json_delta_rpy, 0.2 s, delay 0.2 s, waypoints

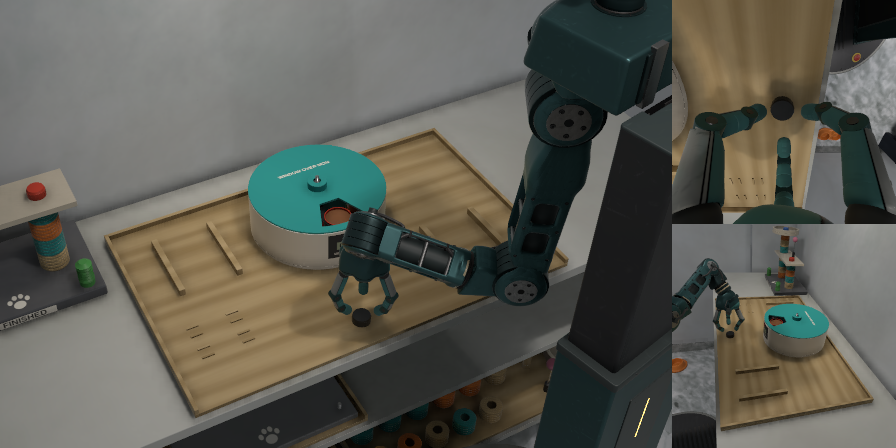R 326 149 64, 0 0 -100, -74 67 0, 48, tips 0 -32 152, 28 16 152, -28 16 153. Base. Camera -566 960 1333, 57 -48 -67, -64 -77 0

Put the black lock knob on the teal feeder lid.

{"arm": {"position": {"x": 0.7, "y": -0.1, "z": -9.6}, "rotation": {"roll": 0.1, "pitch": 0.1, "yaw": 0.1}, "grip": 0.28, "thumb": {"thumb_x": 0.0, "thumb_y": 5.0, "thumb_z": 0.0}, "index": {"index_x": -4.0, "index_y": -2.0, "index_z": 0.0}, "middle": {"middle_x": 5.0, "middle_y": -3.0, "middle_z": 0.0}}, "base": {"forward": -0.1, "left": 0.0, "turn_left": 0.0}}
